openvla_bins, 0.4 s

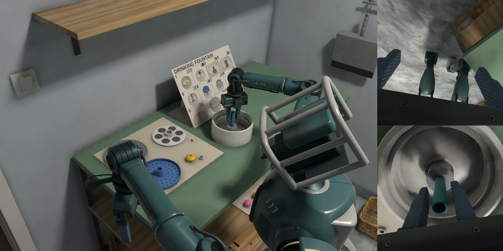R 201 -37 1537, 1 81 59, 95 -18 24, 32. L -142 239 862, 0 81 58, 15 -58 80, 110. Base. Camera 964, 0 -81 -58

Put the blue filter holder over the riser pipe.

126 99 105 128 125 126 74 128 128 128 128 128 128 255 128 128 128
